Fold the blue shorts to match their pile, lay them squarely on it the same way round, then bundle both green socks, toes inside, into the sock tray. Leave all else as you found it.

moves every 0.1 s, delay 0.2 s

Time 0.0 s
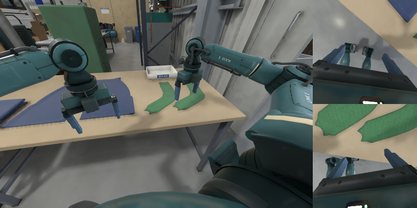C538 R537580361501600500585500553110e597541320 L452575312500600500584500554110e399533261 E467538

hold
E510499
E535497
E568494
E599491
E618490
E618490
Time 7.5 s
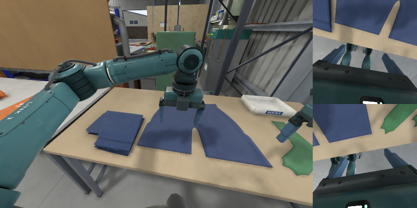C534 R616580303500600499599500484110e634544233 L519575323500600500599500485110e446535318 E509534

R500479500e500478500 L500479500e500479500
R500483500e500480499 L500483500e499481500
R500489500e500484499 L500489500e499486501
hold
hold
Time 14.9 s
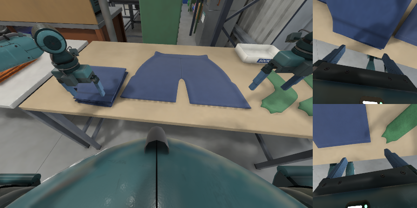C552 R603576322500600499600500499110e630536254 L427589329500600500600500499110e375541276 E500552

B494467529
B494465531
B494464531
B494463533
B493462533
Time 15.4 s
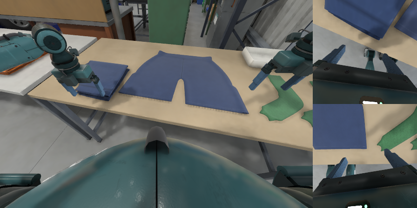C551 R603575322500600499600500499110e630536254 L427589329500600500600500499110e374541277 E500552

B493461534
B493460534
B493460535
B493460535
B493460535
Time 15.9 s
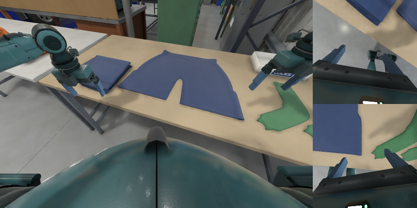C552 R603576322500600499600500499110e632536255 L427589329500600500600500499110e376541275 E500552

B493460535
B494460535
B494461534
B494462533
B493463532
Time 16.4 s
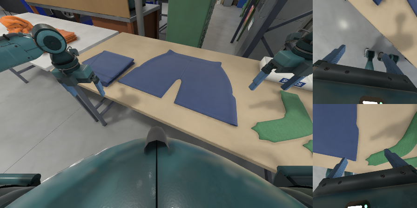C552 R603575322500600499600500499110e630536253 L427589329500600500600500499110e374541277 E500552

B494465531
B494466529
B494468528
B495471526
B495473524
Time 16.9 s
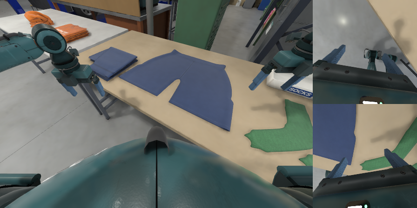C552 R603576322500600499600500499110e630536254 L427589329500600500600500499110e374541276 E500552

B496475521
B496477519
B496480517
B496483515
B497486513
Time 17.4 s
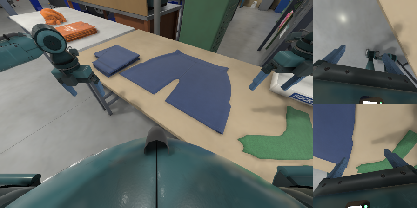C552 R603576322500600499600500499110e631536254 L427589329500600500600500499110e375541276 E500552

B498489510
B499492507
B499495504
hold
B500499501
